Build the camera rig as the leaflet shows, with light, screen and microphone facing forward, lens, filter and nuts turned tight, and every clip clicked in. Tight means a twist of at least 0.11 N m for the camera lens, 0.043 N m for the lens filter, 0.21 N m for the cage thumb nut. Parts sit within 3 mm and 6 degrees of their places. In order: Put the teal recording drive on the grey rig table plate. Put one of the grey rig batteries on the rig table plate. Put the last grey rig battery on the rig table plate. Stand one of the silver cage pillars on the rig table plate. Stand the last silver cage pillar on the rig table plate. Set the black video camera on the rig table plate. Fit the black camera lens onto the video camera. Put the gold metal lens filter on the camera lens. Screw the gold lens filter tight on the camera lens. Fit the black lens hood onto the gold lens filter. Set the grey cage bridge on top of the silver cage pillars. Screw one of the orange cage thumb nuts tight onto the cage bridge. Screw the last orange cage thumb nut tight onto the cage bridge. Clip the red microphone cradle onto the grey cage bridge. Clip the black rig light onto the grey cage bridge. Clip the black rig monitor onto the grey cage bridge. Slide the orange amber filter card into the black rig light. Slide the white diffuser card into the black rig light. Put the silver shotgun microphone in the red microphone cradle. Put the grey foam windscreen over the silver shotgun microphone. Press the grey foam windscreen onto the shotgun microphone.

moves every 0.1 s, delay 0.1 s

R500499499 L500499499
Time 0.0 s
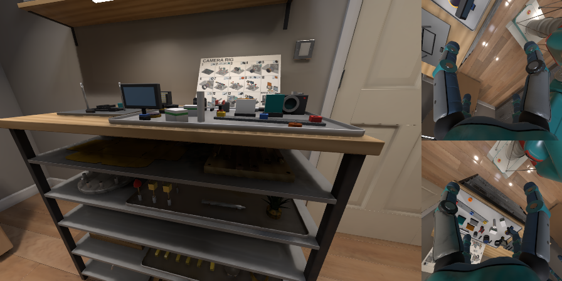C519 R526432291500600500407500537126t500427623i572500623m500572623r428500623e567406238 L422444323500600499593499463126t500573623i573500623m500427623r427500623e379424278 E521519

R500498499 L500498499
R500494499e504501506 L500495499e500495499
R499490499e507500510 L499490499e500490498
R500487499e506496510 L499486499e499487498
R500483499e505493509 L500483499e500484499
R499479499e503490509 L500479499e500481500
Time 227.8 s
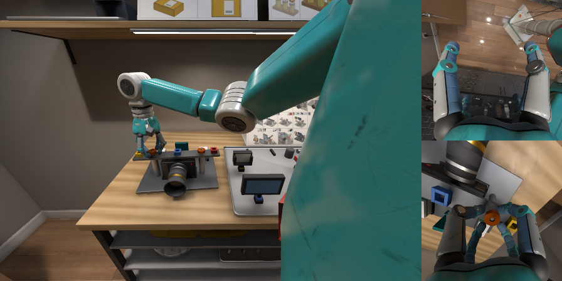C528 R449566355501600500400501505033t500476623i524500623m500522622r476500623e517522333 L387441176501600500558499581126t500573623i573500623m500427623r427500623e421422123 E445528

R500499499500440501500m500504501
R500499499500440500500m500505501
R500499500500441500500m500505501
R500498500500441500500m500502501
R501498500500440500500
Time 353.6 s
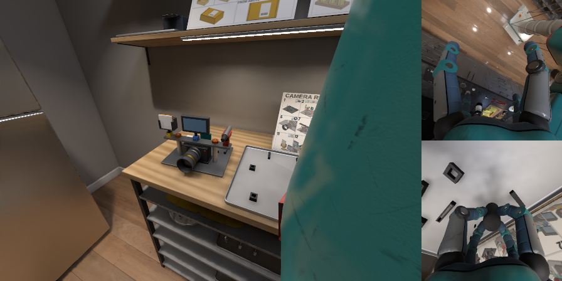C528 R602580364508599513540485591026t500481622i519500622m500520622r480500622e623508292 L387441176501600500558499581126t500573623i573500623m500427623r427500623e421422124 E445528

R450484496522507492500
R447485495522506494500
R446486494522506495500
R446487493522505496500
R446488492522504497500
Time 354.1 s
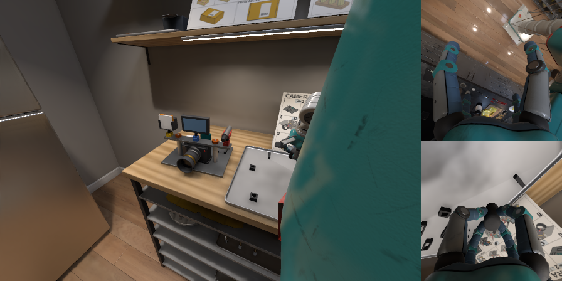C528 R574572362522584549545447571025t500481622i519500622m500520622r481500622e616521287 L387441176501600500558499581126t500573623i573500623m500427623r427500623e421422124 E445528

R447489491522503498500
R447489490522503499500
R448489489522503500500e464532501
R449490489522503502500e463529500
R449491487523503503500e461527497
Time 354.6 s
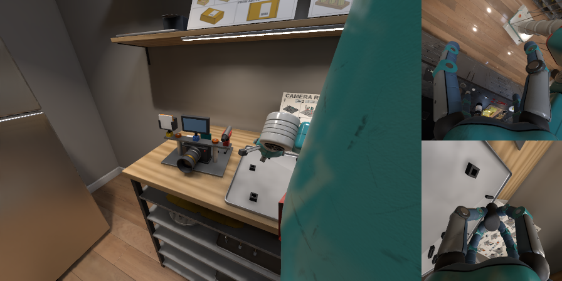C528 R545566357527558577549423541024t500482622i519500622m500520622r481500622e597540287 L387441176501600500558499581126t500573623i573500623m500427623r427500623e421422123 E445528

R449491485524503504500e459525496
R448491484526503506500e456523496
R447491483527504508500e453520496
R450491484528505510500e451518489
R454492486527505511500e451514485
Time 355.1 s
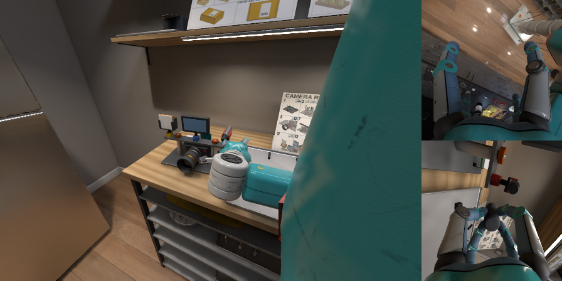C528 R517561349529520594560420498024t500482622i519500622m500520622r481500622e573552284 L387441176501600500558499581126t500573623i573500623m500427623r427500623e421422123 E445528

R465493492521503509500e462509493
R479494501515502507500t500505498i492499497r509499496
R492497504
R499499502502500501500
hold
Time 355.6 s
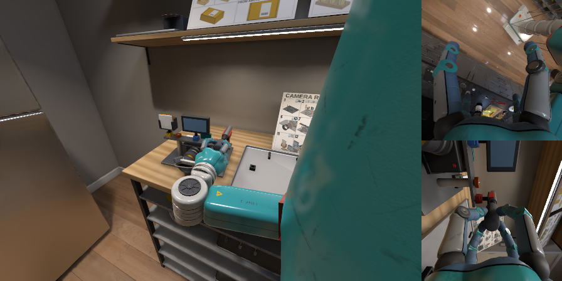C528 R506558348532501595568430478024t500482622i519500622m500519622r481500622e560554283 L387441176501600500558499581126t500573623i573500623m500427623r427500623e421422123 E445528

hold
R502498502i492499497r508499496
R504498505i493499497r508499496
R504498505i492499497r508499496
R503498504i492499497r508499497
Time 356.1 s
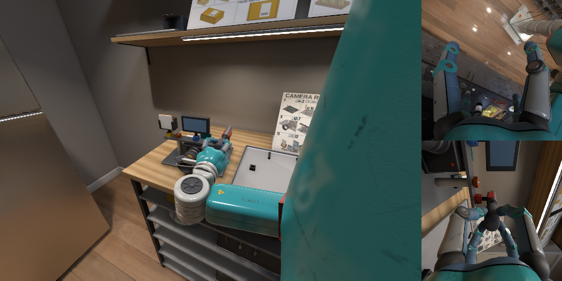C528 R507558349531501595568430478025t500481622i519500622m500520622r481500622e562554284 L387441176501600500558499581126t500573623i573500623m500427623r427500623e421422123 E445528

R503498504500501500500i492499497r508499497
R503499505i492498496r509499496
R502499505i492498496m500490495r509498496
R501499504i491498496r510498496
R501499502i491498496r510498496
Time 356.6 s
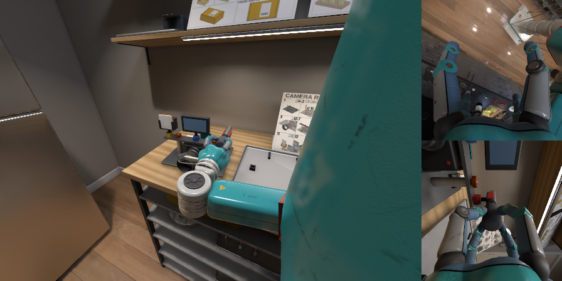C528 R508558352532501595567430477028t500480623i520500622m500521622r479500622e562554285 L387441176501600500558499581126t500573623i573500623m500427623r427500623e421422123 E445528

R501499501i490498496r510498496
Ri490498496r511498495
Ri490498496r511498495
R501499500i490498496r511498495
R502499504i490498496r511498495
R504498509i490498496r511498495
